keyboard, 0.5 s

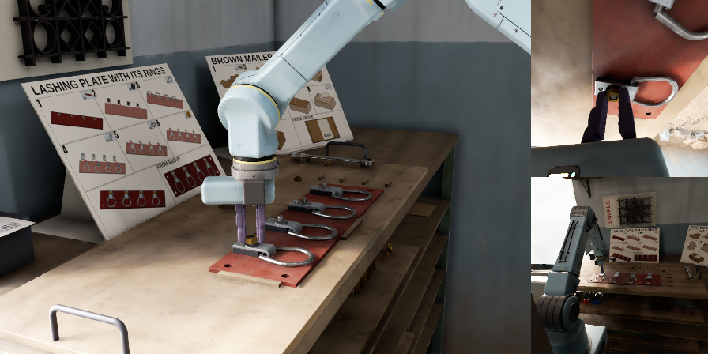R -19 319 841, 1 100 0, 100 -1 -2, 16. Base. Camera 1187, 0 26 96, 100 2 0

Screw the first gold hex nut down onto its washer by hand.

> a4 s6 e60 x16
